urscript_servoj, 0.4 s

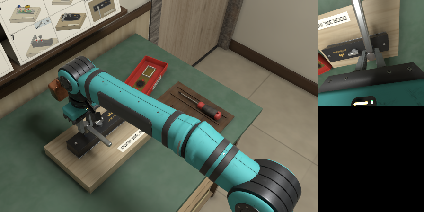R joints -5 16 81 0 83 2, 818 72 133, 0 0 -100, -6 100 0, 23. Base. Camera 250 427 992, 41 -52 -75, -72 -69 8
servoj([-0.0937, 0.2783, 1.4075, 0.0043, 1.4503, 0.0295])
rq_move(201)
set_base([0.000, 0.000, 0.0000])

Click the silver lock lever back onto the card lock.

servoj([-0.0959, 0.2795, 1.4066, 0.0039, 1.4509, 0.0317])
rq_move(255)
set_base([0.000, 0.000, 0.0001])
